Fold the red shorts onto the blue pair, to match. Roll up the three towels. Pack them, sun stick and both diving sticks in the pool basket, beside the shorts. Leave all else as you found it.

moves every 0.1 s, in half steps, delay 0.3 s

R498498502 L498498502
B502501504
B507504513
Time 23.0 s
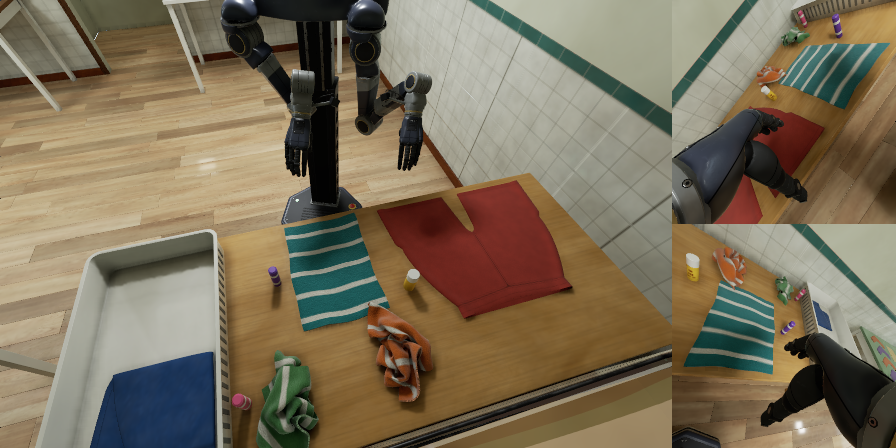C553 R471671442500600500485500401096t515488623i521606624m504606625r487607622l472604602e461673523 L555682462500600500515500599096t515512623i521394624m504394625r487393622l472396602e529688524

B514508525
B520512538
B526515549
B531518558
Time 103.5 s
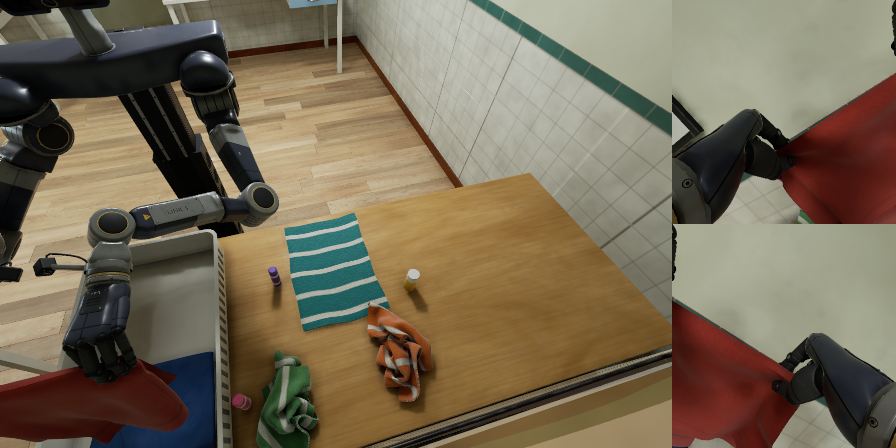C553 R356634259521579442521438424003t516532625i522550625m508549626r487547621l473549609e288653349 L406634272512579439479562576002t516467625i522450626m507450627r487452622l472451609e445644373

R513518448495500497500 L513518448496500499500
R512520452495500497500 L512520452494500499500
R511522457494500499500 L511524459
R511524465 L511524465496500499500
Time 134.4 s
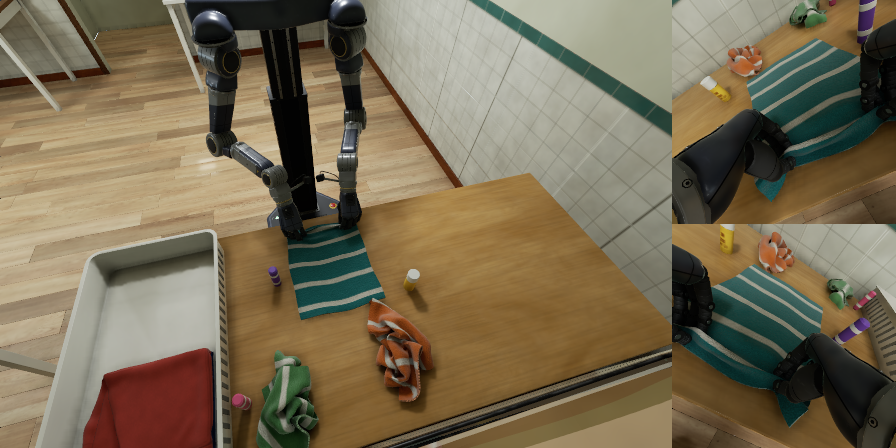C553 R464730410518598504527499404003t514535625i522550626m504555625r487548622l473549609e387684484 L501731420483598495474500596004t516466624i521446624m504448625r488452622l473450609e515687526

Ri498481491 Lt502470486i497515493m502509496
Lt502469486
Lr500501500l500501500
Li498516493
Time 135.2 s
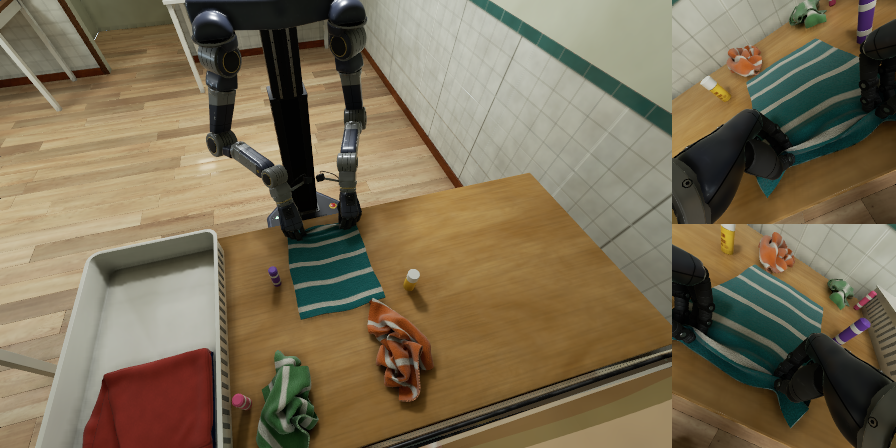C553 R464730410518598504527499404002t513535625i521550626m503555625r487548622l473549609e387684483 L501731421483598495474500596002t516464624i518446625m505449625r487452622l472451609e515687526

hold
hold
hold
L502504502
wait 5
L502506502
hold
Lm500509496
R496508499
hold
hold
R494476499498502500500 L503474503498500498500
R493446497494502501500 L505444503495498497500
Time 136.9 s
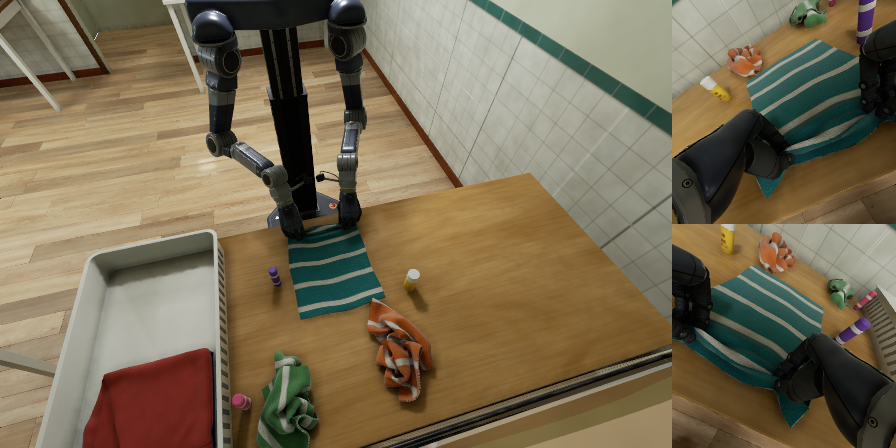C553 R464730410518598504527499404002t513535625i521550626m503555625r487548622l473549609e387684483 L501731420483598495474500597001t516464624i517446625m504449625r487453622l472451609e516687526

R496428499492502500500 L504428501493498497500i503517493
R496426501489502498500e492496493 L504424501491500496500
R496426501487500499500 L505424503487500495500m500509495
R498426498487500499500 L505426503487500497500
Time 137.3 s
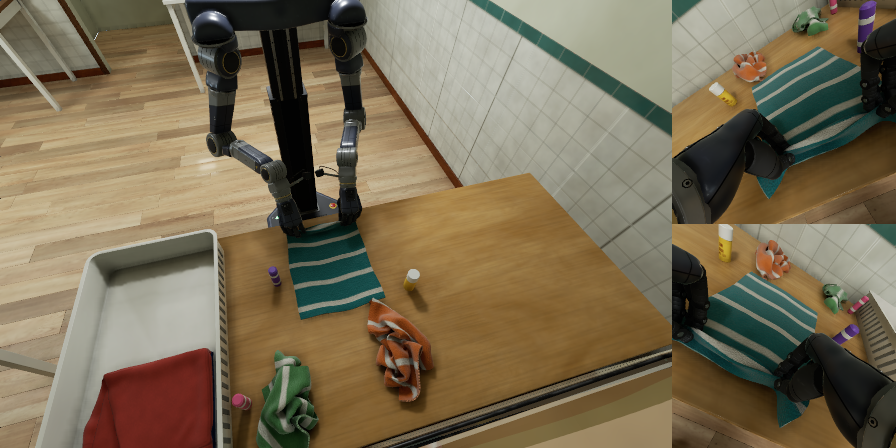C553 R464721410518598501526496404002t513535625i521550626m503555626r487548622l473549609e387684484 L501721420484598492473503596001t517464624i518446625m504449625r487453622l472451609e515687526

R498426498485500497500 L504426501487500497500
R500428500485500497500 L506426499487500495500t501470486
R500428500485500497500e494494481 L506426501485498495500
R500426500485500497500e493492475 L504426501485500497500
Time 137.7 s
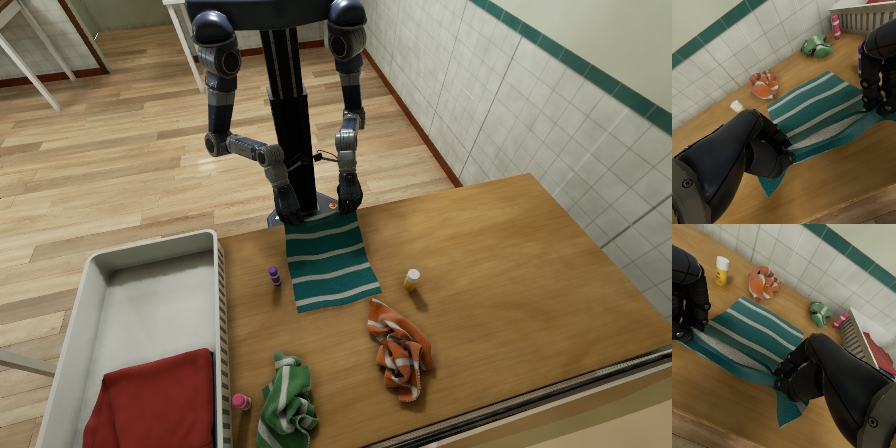C553 R464705409520597491526486404002t513535625i521550626m503555626r487548622l473549609e386684483 L502705420487598482474514596001t518463624i520445625m503450625r487453622l472451609e515687526

R498426500485500497500e494492475 L503426503487500497500i499519492
R500428502485500497500e496490472 L505426503487500495500
R501428504485500497500e497488468 L505426503485500495500m502509496e530492477
R501428506487500497500 L501428506485500497500i492517493
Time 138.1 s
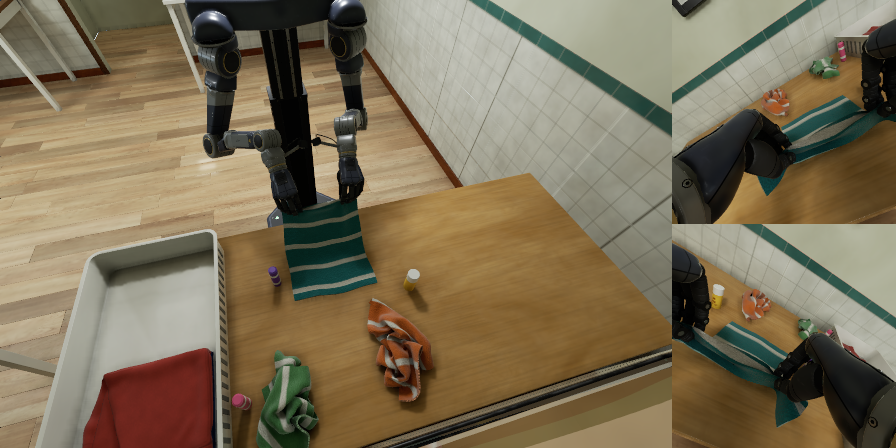C553 R465689409523595481525475407002t513535625i521550626m503555626r487548622l473549609e385682478 L502689419490595472474525593000t520463624i523445626m503450625r487453622l472451609e518687524

R500430510487500497500 L500430510487500497500t497470486m501507497
R499430515487500497500 L499430515487500497500
R498430517487500497500m502489495 L500430518487500497500t499470486i494519492m501508496
R498430519487500497500e502482463 L500430520487500497500
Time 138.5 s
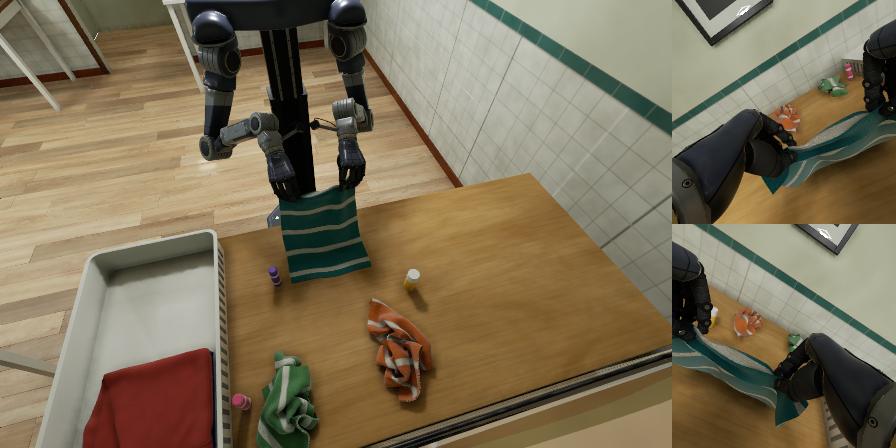C553 R465673409525592471524465410002t513536625i521551626m503555626r487548622l473549609e385680472 L503673420493592462475535590000t520462624i526445626m504452625r487453622l472451609e523685519

R497430523485500497500e503480458 L497430523487500497500t500470486i496520491
R497432525485500497500e507480458 L497430525487500497500i497522491
R496432528487500497500m500488494e513478456 L498432527489500496500
R495436526489500496500e515476458 L498436527489500496500
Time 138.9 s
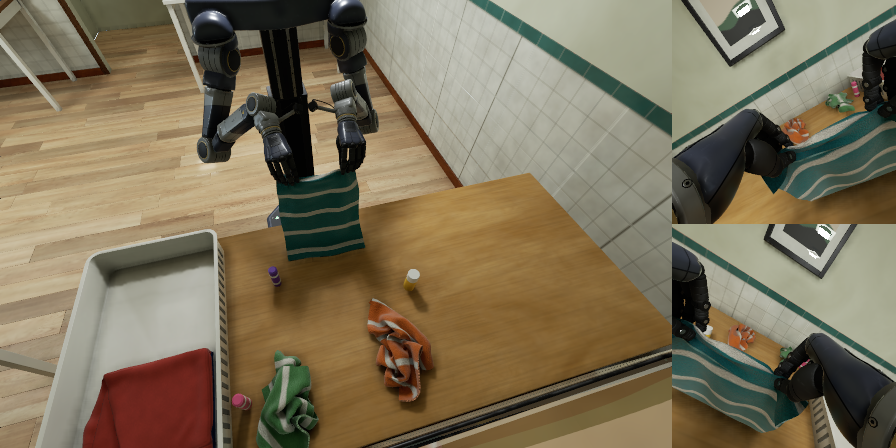C553 R465657413528588461523455414002t514536625i521551626m505556627r487548622l473549609e386676464 L503657424495588452476545586000t520461624i520443627m504452625r487453622l472451609e528683513

R498462517493500497500 L498460519t498471486i497523490m501509495
R500488508 L500488508498500498500
hold
hold
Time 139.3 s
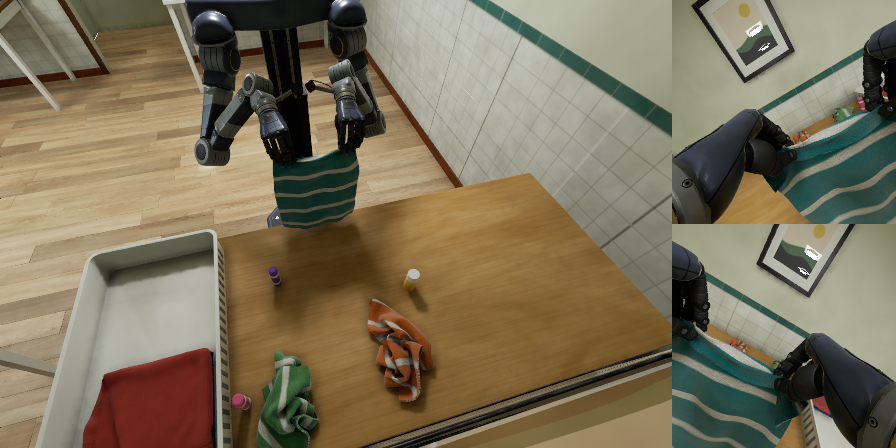C553 R465645418530584455522448418002t514536625i521551626m503556627r487548622l473549609e389672455 L502644428497584446477552582000t522460624i523443627m505453625r487453622l472451609e532680505

hold
hold
hold
hold
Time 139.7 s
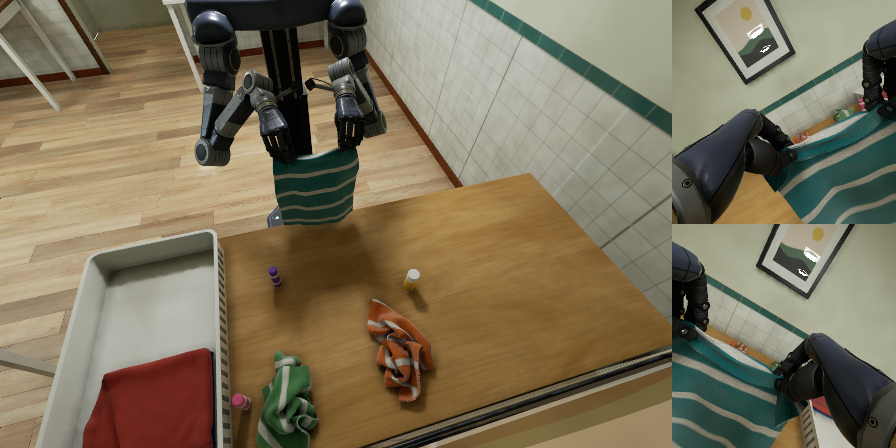C553 R465645418530584455522448418002t514536625i521551626m503556627r487548622l473549609e389672455 L502644428497584446477553582000t523460624i522443627m506453625r487453622l472451609e532680506

hold
L498498502
hold
hold
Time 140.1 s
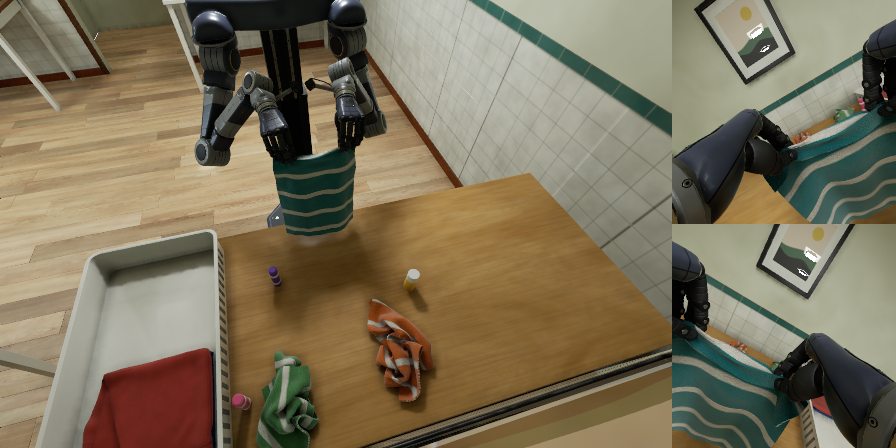C553 R465645418530584455522448418002t514536625i521551626m503556627r487548622l473549609e389672455 L502644428497584446477552582000t523460624i522443627m506453625r487453622l472451609e532680506

hold
hold
hold
hold
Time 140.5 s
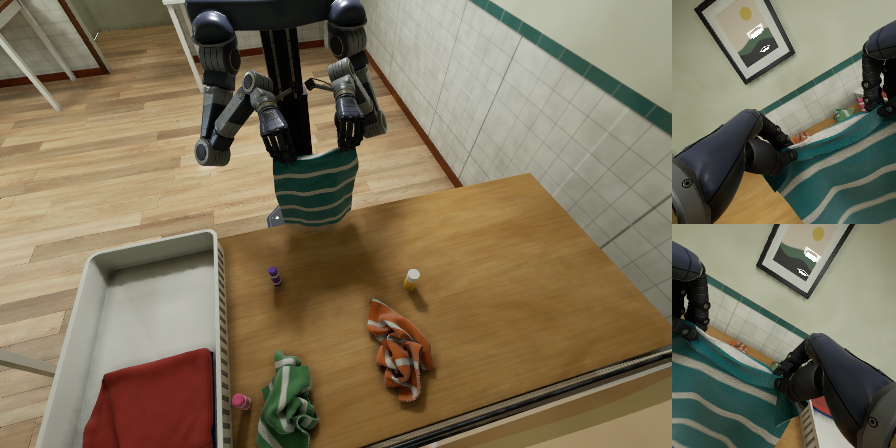C553 R465645418530584455522448418002t514536625i521551626m503556627r487548622l473549609e389672455 L502644428497584446477552582000t522460624i522443627m506453625r487453622l472451609e532680505

hold
hold
hold
hold
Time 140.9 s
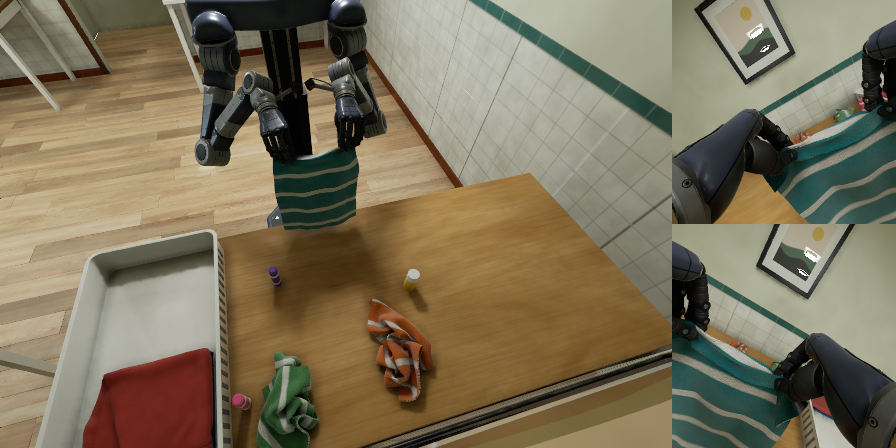C553 R465645418530584455522448418002t514536625i521551626m503556627r487548622l473549609e389672455 L502644428497584446477553582000t522460624i522443627m506453625r487453622l472451609e532680505

hold
hold
hold
hold
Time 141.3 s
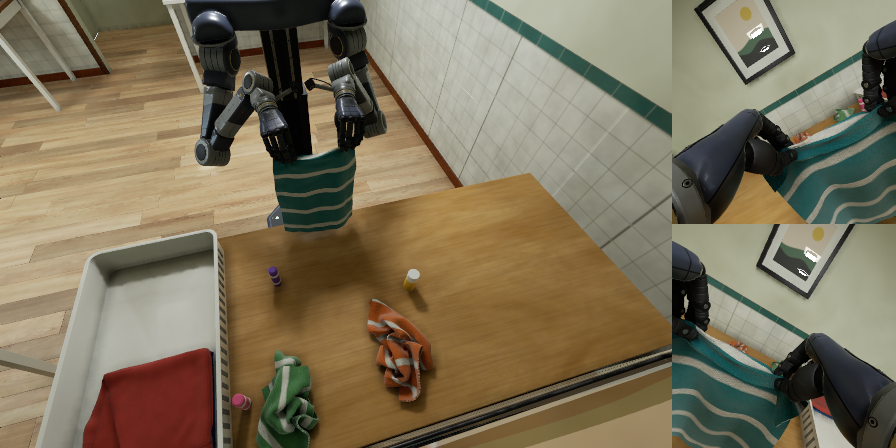C553 R465645418530584455522448418002t514536625i521551626m503556627r487548622l473549609e389672455 L502644428497584446477553582000t522460624i522443627m506453625r487453622l472451609e532680505

hold
hold
hold
hold
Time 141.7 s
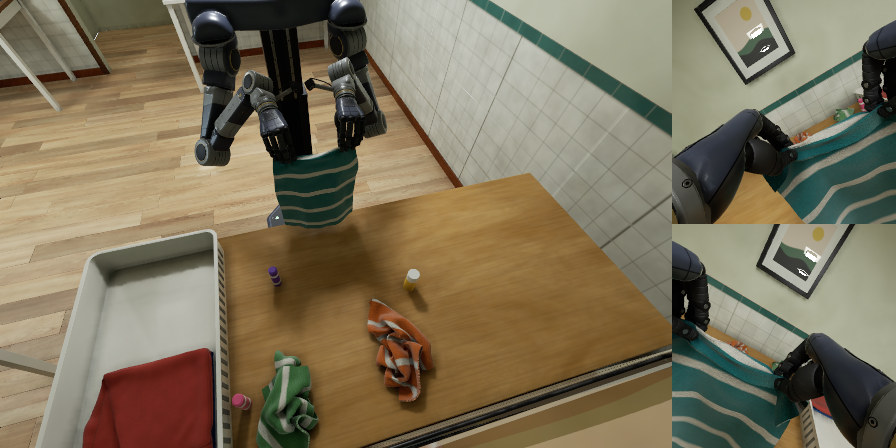C553 R465645418530584455522448418002t514536625i521551626m503556627r487548622l473549609e389672455 L502644428497584446477553582000t522460624i522443627m506453625r487453622l472451609e532680505

hold
hold
hold
hold
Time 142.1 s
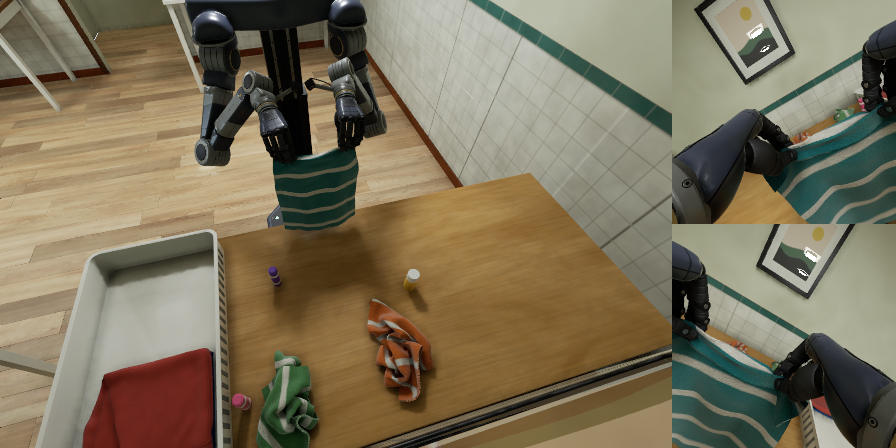C553 R465645418530584455522448418002t514536625i521551626m503556627r487548622l473549609e389672455 L502644428497584446477552582000t522460624i522443627m506453625r487453622l472451609e532680505

hold
hold
hold
hold
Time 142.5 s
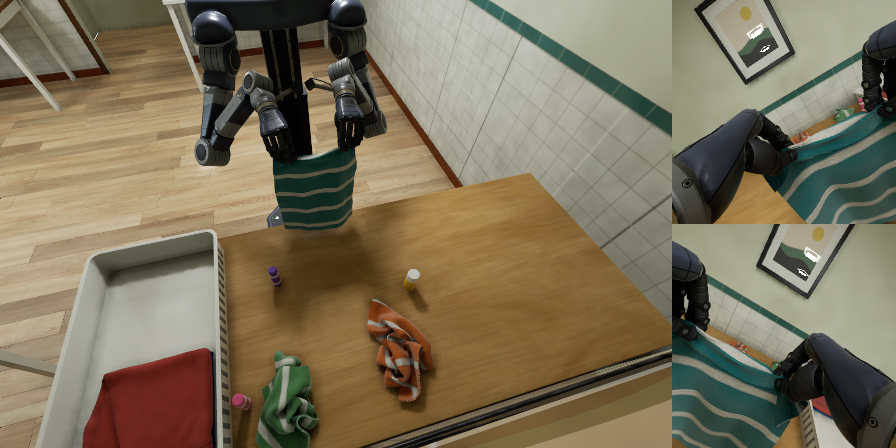C553 R465645418530584455522448418002t514536625i521551626m503556627r487548622l473549609e389672455 L502644428497584446477552582000t522460624i522443627m506453625r487453622l472451609e532680505

hold
hold
hold
hold
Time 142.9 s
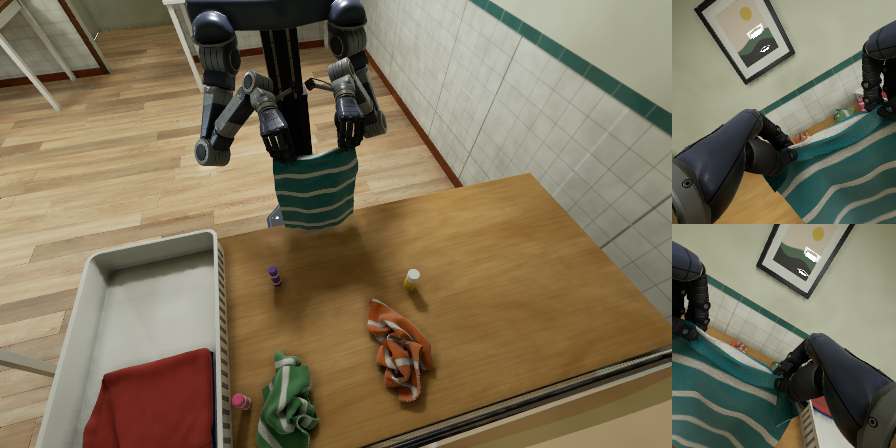C553 R465645418530584455522448418002t514536625i521551626m503556627r487548622l473549609e389672455 L502644428497584446477553582000t522460624i522443627m506453625r487453622l472451609e532680505

hold
hold
hold
hold
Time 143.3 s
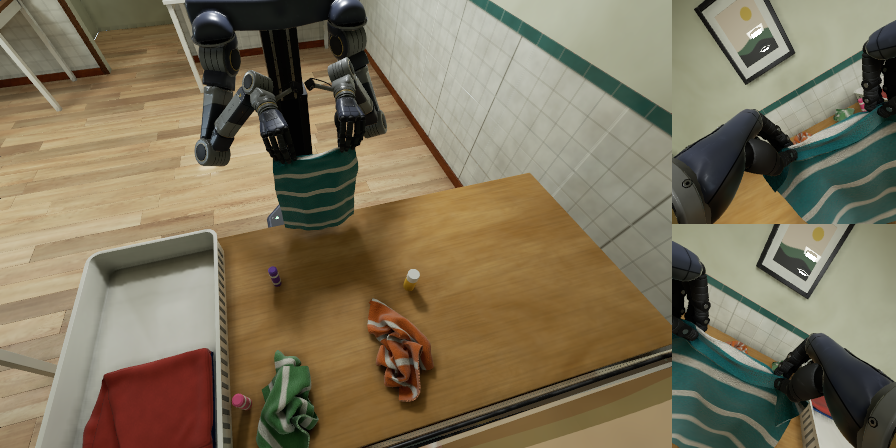C553 R465645418530584455522448418002t514536625i521551626m503556627r487548622l473549609e389672455 L502644428497584446477553582000t522460624i522443627m506453625r487453622l472451609e532680505

hold
hold
hold
hold
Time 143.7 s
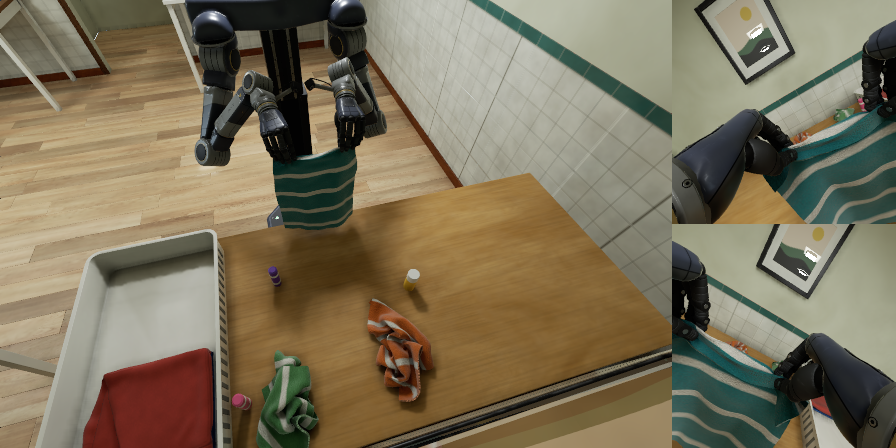C553 R465645418530584455522448418002t514536625i521551626m503556627r487548622l473549609e389672455 L502644428497584446477552582000t522460624i522443627m506453625r487453622l472451609e532680505

hold
hold
hold
hold
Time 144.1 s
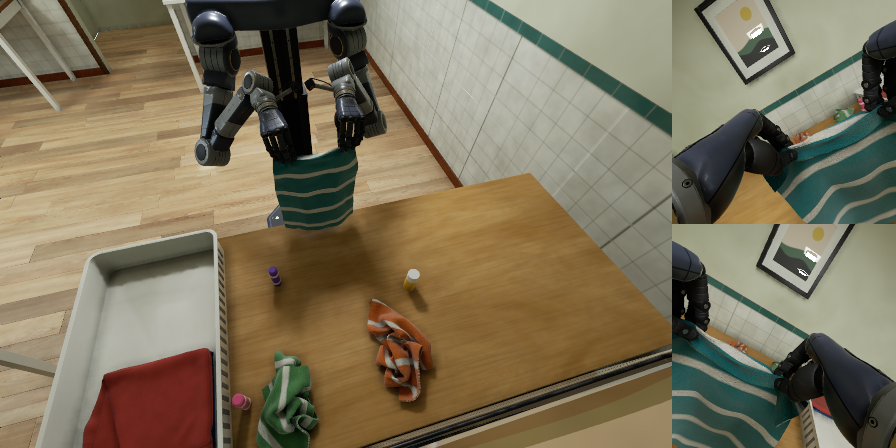C553 R465645418530584455522448418002t514536625i521551626m503556627r487548622l473549609e389672455 L502644428497584446477552582000t522460624i522443627m506453625r487453622l472451609e532680505

hold
hold
hold
hold
hold
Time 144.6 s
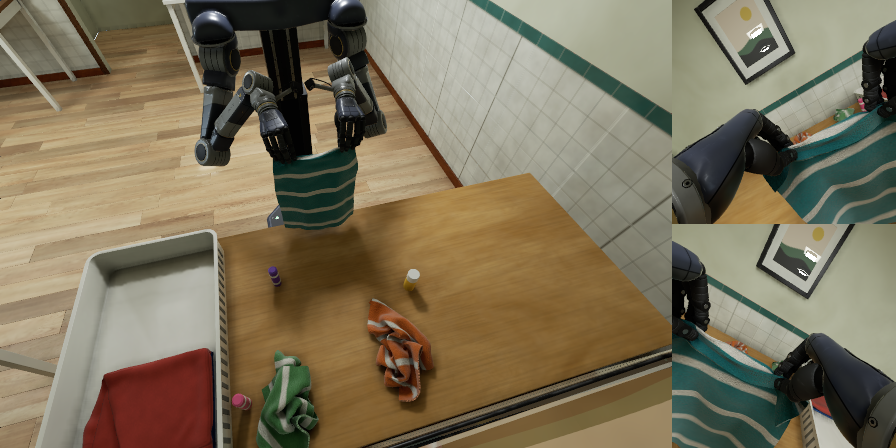C553 R465645418530584455522448418002t514536625i521551626m503556627r487548622l473549609e389672455 L502644428497584446477553582000t522460624i522443627m506453625r487453622l472451609e532680505

B493501500
B479503499
R498496509498500500500 B464505499
B455506499
R498492517 B453506499
B459505499
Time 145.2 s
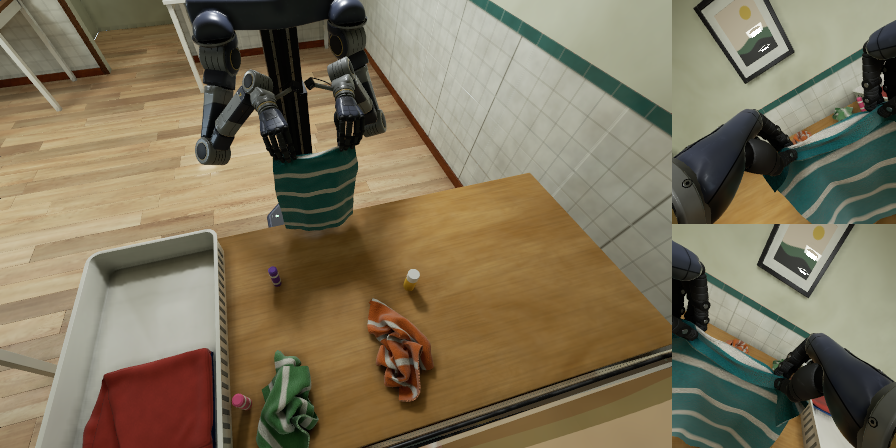C553 R463645424530584455522448417002t514536625i521551626m503556627r487548622l473549609e388672464 L501645435497584446477552582000t522460624i522443627m506453625r487453622l472451609e531680514

B472503499
B488501500
hold
hold
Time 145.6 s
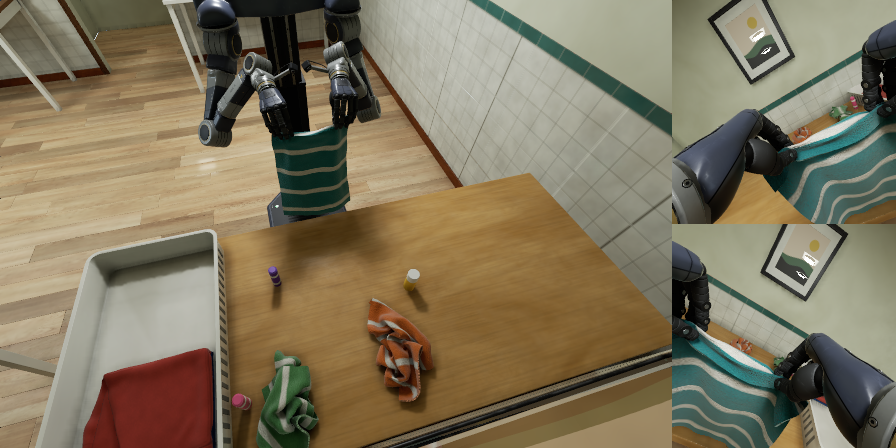C553 R460644446530583454522447418002t514536625i521551626m503556627r487548622l473549609e385672482 L497643456497583445478553582000t523460624i522443627m506453625r487453622l472451609e528680531

hold
hold
hold
hold
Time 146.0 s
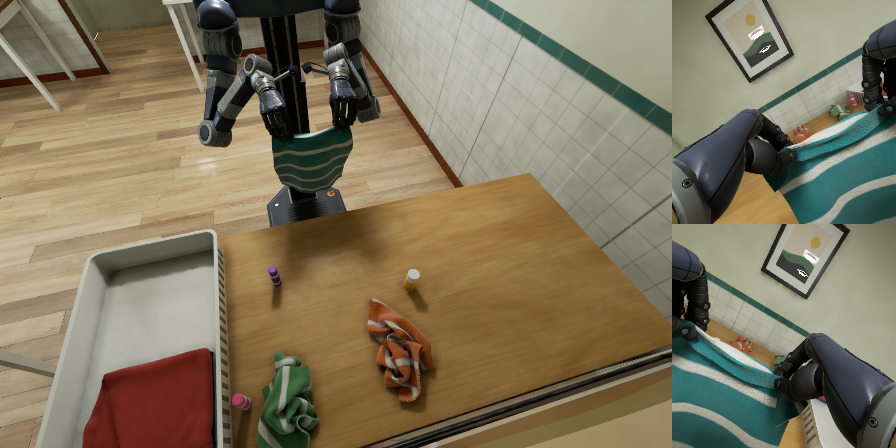C553 R460645442530584455522448417002t514536625i521551626m503556627r487548622l473549609e385672482 L498645453497584446477552582000t523460624i522443627m506453625r487453622l472451609e528680531

hold
hold
hold
hold
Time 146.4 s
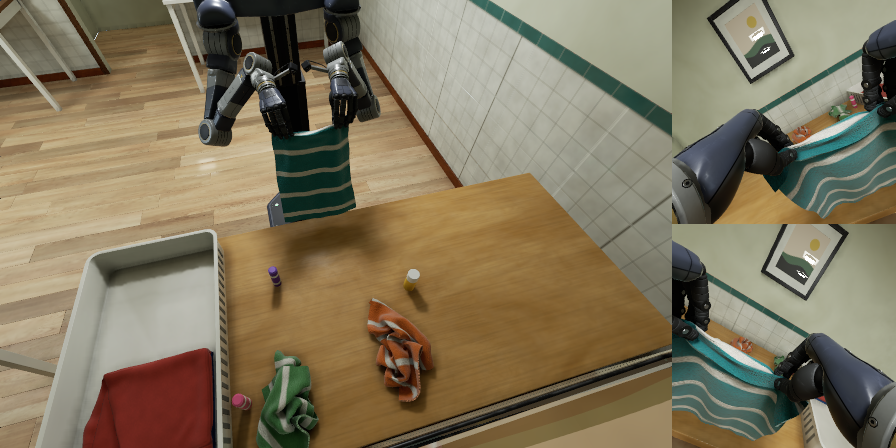C553 R460644444530584454522447418002t514536625i521551626m503556627r487548622l473549609e385672482 L498644455497584445478553582000t523460624i522443627m506453625r487453622l472451609e528680532

hold
hold
hold
R496524499 L496524499
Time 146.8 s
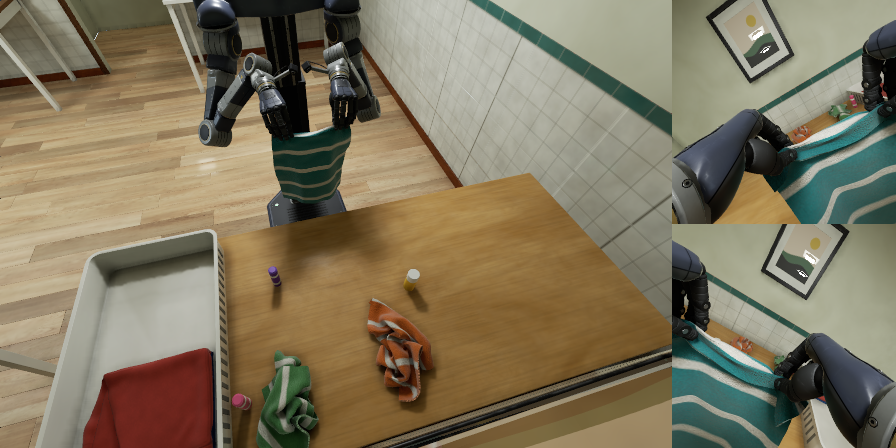C553 R460644444530584454522447418002t514536625i521551626m503556627r487548622l473549609e385672482 L498644454497584446477553582000t523460624i522443627m506453625r487453622l472451609e528680532

R491546498502500500500 L491548498502500500500
R489552498 L490552500502500502500
R489552498502498502500e479530574 L492552500
R493554497e482524569 L495554497502500500500
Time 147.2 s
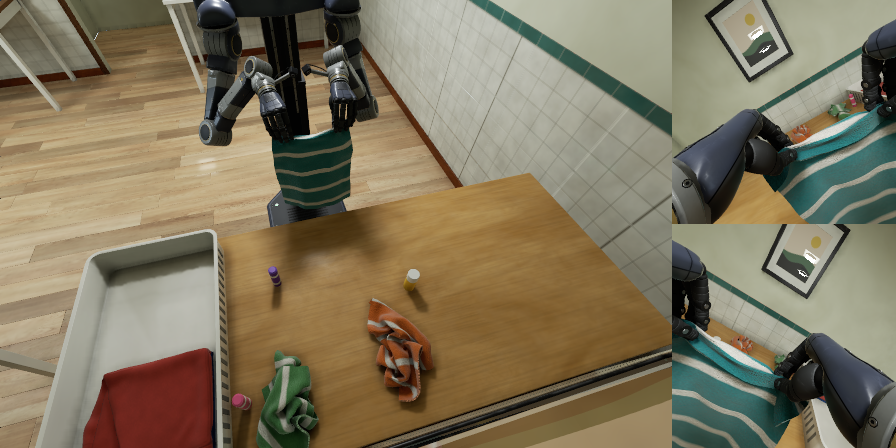C553 R460650443530584455522448417002t514536625i521551626m503556627r487548622l473549609e383676489 L497650454497584446478552583000t523460624i522443627m506453625r487453622l472451609e524683538

R497554495502500500500e489520570 L497554495502500500500
R501552494e490514566 L500554492
R502552491e482506549 L502554491498500500500
R503554485498500498500e476500530 L503556487
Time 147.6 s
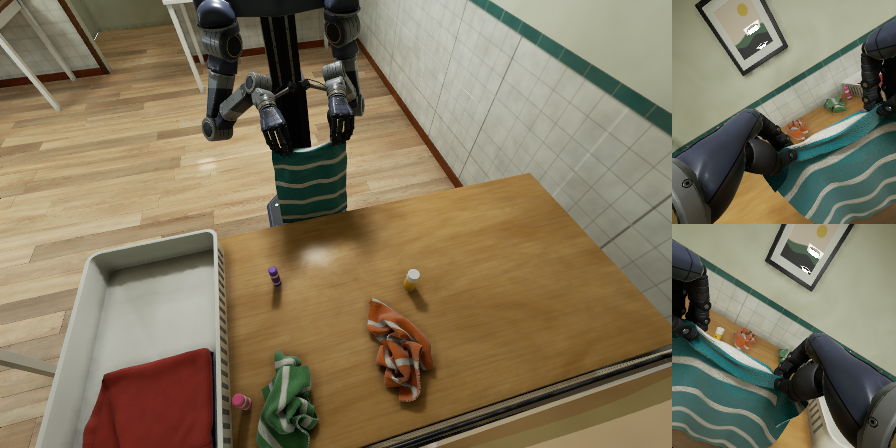C553 R458662442530585457523450417002t514536625i521551626m503556627r487548622l473549609e379682506 L496662453497585448477550583000t523460624i522443627m506453625r487453622l472451609e510688553

R504556479496500499500 L506556478496500499500
R508558472 L510556469
R511556465496500499500 L511556465496498499500
R512556461 L514556462496498499500
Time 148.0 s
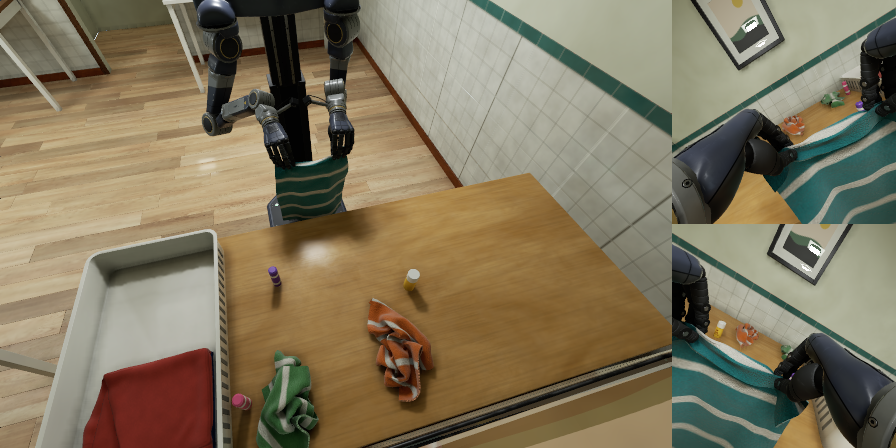C553 R459674439530584455522448417002t514536625i521551626m503556627r487548622l473549609e375682513 L496674449497584446478552583000t523460624i522443627m506453625r487453622l472451609e493687564

R512554461496500499500 L512554461496500499500
R511552459 L511552459
R511552459496500499500 L511552459496500499500
R511552459 L512552461
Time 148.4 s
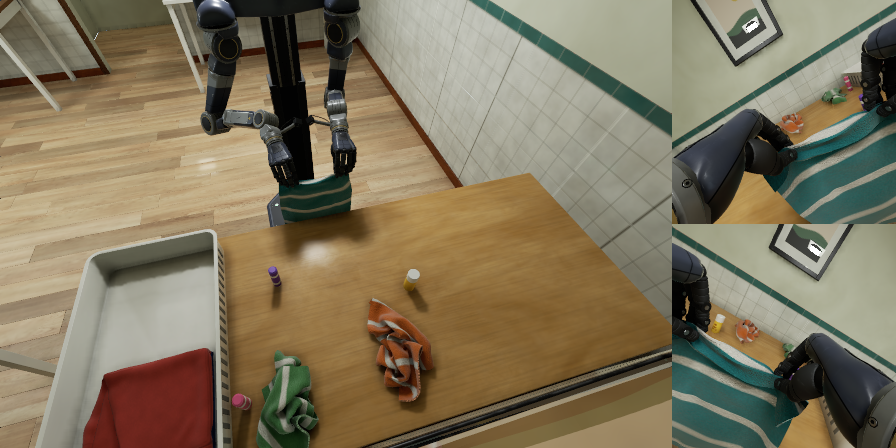C553 R462687430531583453522446419002t514536625i521551626m503556627r487548622l473549609e375683514 L499687440497583444478554581000t523460624i522443627m506453625r487453622l472451609e495687563

R510550461496500499500 L512550463496500499500
R510546463494500499500 L510548463494500499500
R510546463493500497500 L509548465494500499500
R510546463495500497500 L511546465496500499500
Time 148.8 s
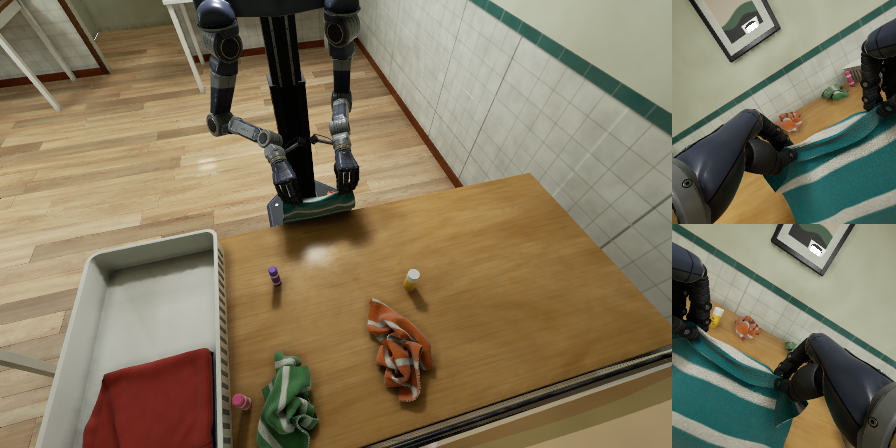C553 R464699420531582452522444420002t514536625i521551626m503556627r487548622l473549609e381684514 L502699430498582442478556580000t523460624i522443627m506453625r487453622l472451609e504688557

R510546463496500499500 L512546463496498499500
R508544461494502499500e520498471 L512544463494498499500
R508542461493502497500e522496469 L510542463494500499500
R510540459493500497500e523494464 L512542463494500499500
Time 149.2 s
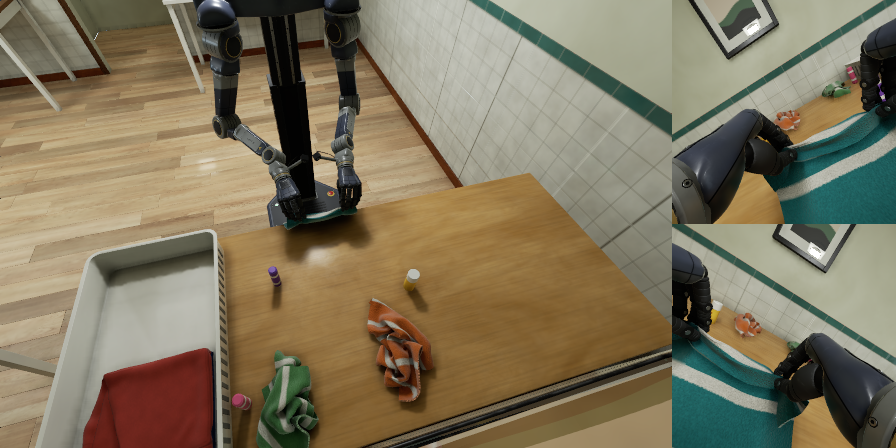C553 R467710411532580449522441422002t514536625i521551626m503556627r487548622l473549609e386685511 L504710421499580439479559578000t523460624i522443627m506453625r487453622l472451609e512687550

R510542459493500497500e521490455 L512542461496500499500
R510540461 L510542461496500499500e519488447
R510534463496502499500 L510536463494498499500
R507518476496502499500 L507518478
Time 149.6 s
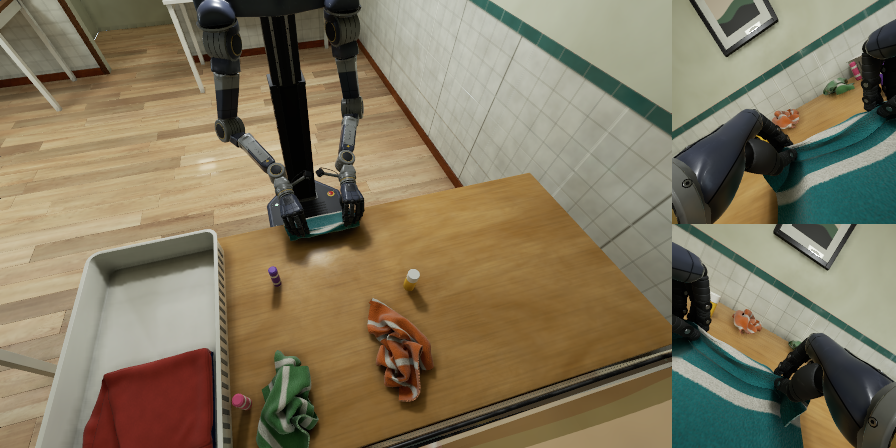C553 R469720402533577446521438425002t514536625i521551626m503556627r487548622l473549609e391684503 L506720412499577437480562576000t523460624i522443627m506453625r487453622l472451609e513686541

L503502495498500500500
hold
hold
L498498502
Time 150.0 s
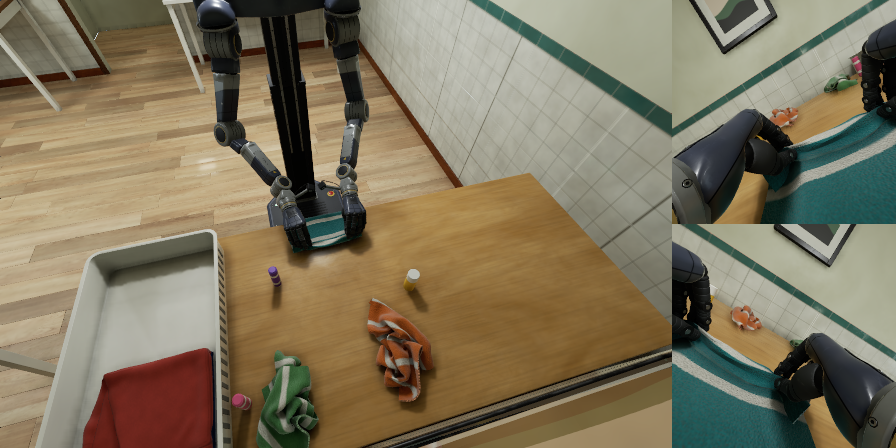C553 R471725396533576444520436426002t514536624i521551626m503556627r487548622l473549609e393681495 L508726406500576435480564574000t523460624i522443627m507453625r487453622l472451609e517684534

R500500500
hold
B501500500
B506500500
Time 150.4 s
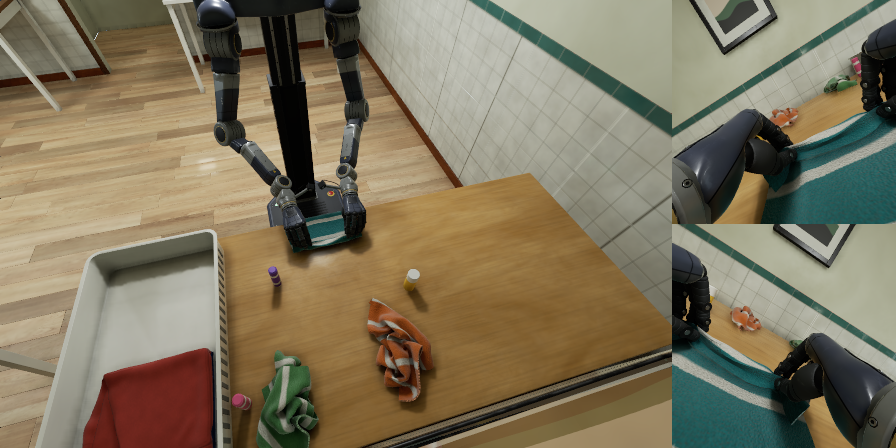C553 R471725396533576444520436426002t514536624i521551626m503556627r487548622l473549609e393681495 L508725407500576434480564574000t523460624i522443627m507453625r487453622l472451609e517684534

B516500500
B528500500
B537500500
B544500500
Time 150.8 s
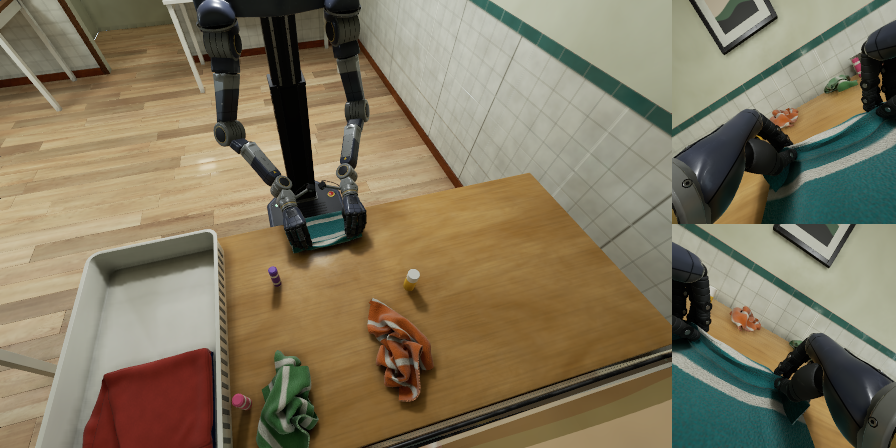C553 R471725394533575443520436426002t514536624i521551626m503556627r487548622l473549609e394681492 L509725405500575434480564574000t523460624i522443627m507453625r487453622l472451609e518684531

B548500499
B550500499
B549500500
B545500500
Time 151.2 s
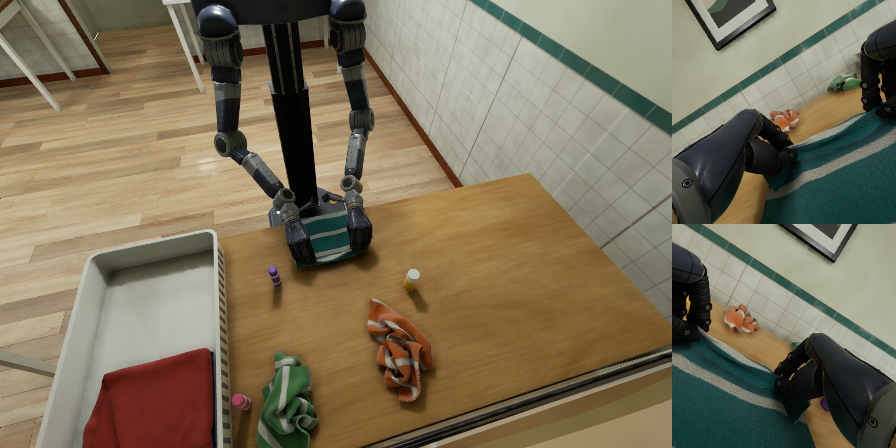C553 R477726375533576444520436426002t514536624i521551626m503556627r487548622l473549609e399681474 L514726385500576435480564574000t523460624i522443627m507453625r487453622l472451609e523683512

B539500500
B532500500
B522500500
B511500500
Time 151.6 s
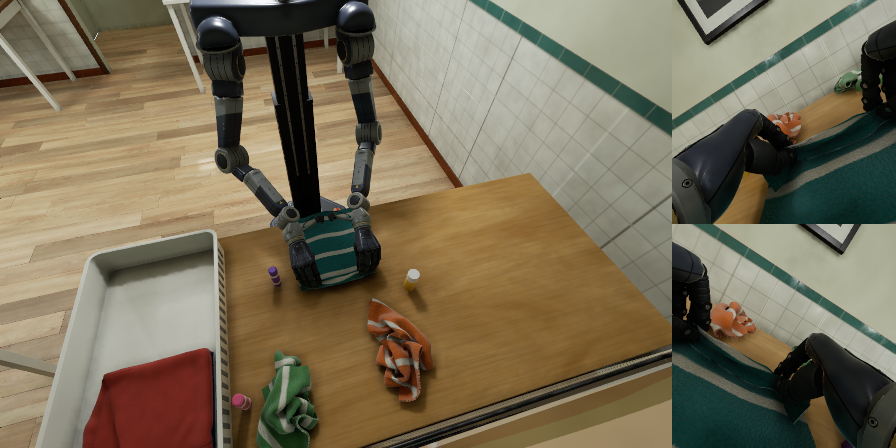C553 R482726355533576444520436426002t514536624i521551626m503556627r487548622l473549609e404681455 L519726365500576435480564574000t523460624i522443627m507453625r487453622l472451609e528684493

hold
hold
hold
hold
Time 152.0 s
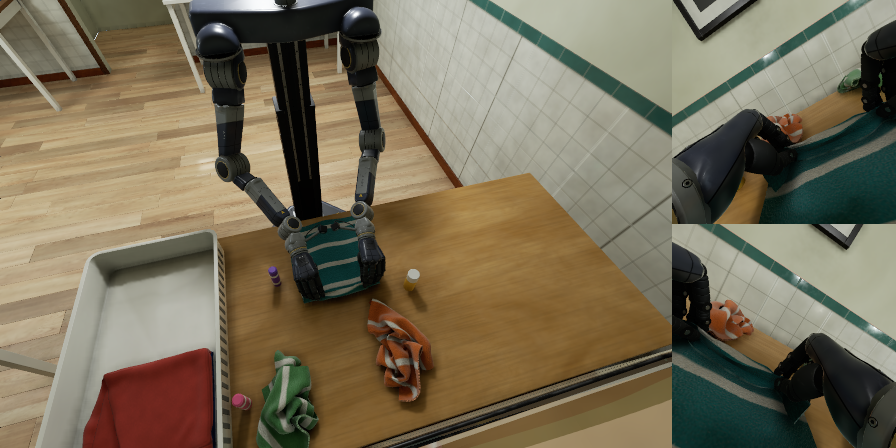C553 R483726350533576444520436426002t514536624i521551626m503556627r487548622l473549609e405681449 L521726360500576435480564574000t523460624i522443627m507453625r487453622l472451609e530684488

hold
hold
hold
hold
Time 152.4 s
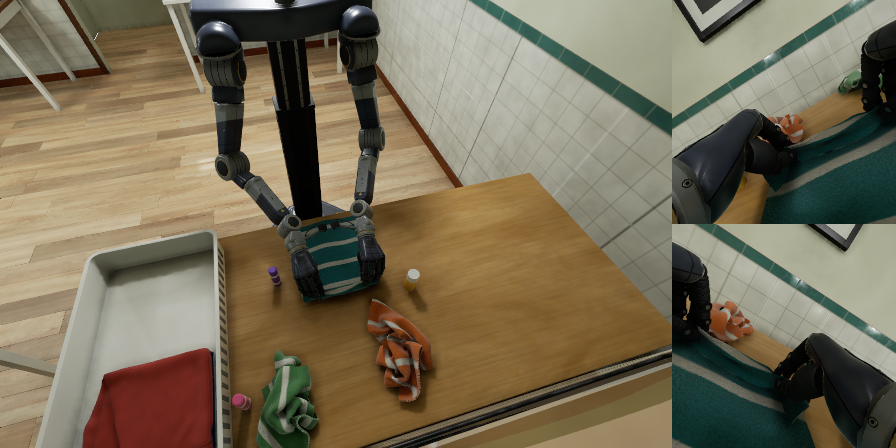C553 R483725350533576444520436426002t514536624i521551626m503556627r487548622l473549609e405681449 L521725360500576434480564574000t523460624i522443627m507453625r487453622l472451609e530684487

hold
hold
hold
R497504505496500499500 L499504506496500499500
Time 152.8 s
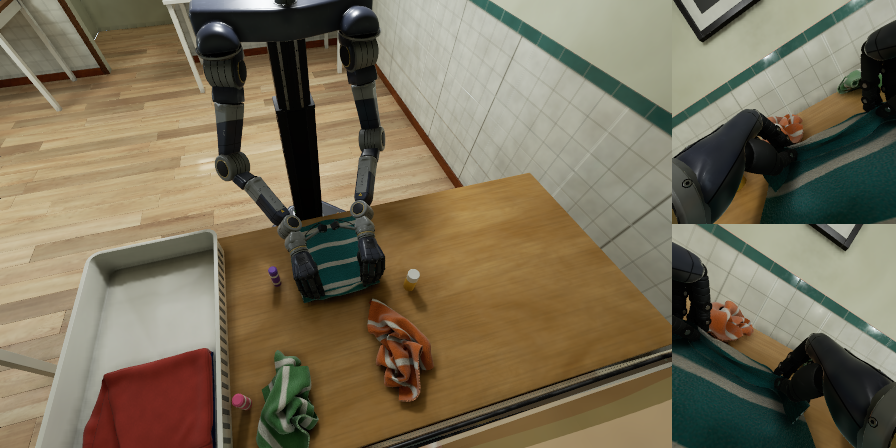C553 R483725350533576444520436426002t514536624i521551626m503556627r487548622l473549609e405681449 L520725360500575434480564574000t523460624i522443627m507453625r487453622l472451609e530684487

R496508509489500498500 L498508511489500496500
R496508511487500497500 L499508513487498497500
R498506511487500497500 L498506511489500496500
R498508511489500496500 L500508510489500496500
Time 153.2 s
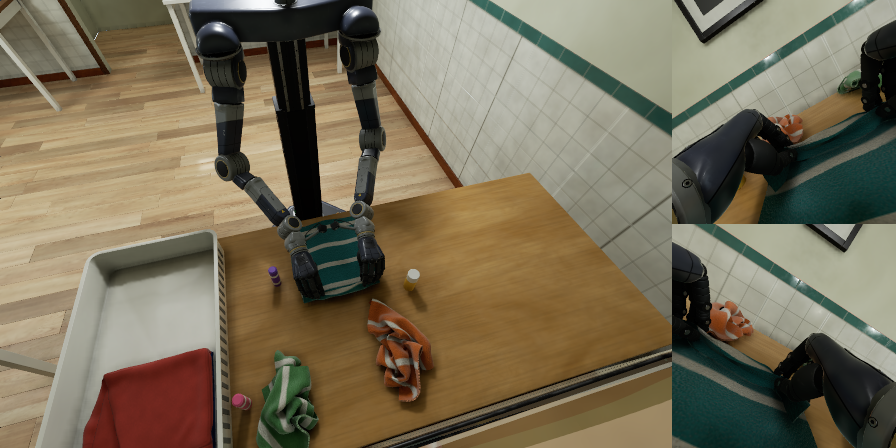C553 R483726351534573441520433428002t514536624i521551626m503556627r487548622l473549609e405681448 L520726361501573432481567572000t523460624i522443627m507453625r487453622l472451609e531683487

R498508511489500496500 L500508510489500496500
R498504509 L497504507491500498500
R499500504498500498500
hold
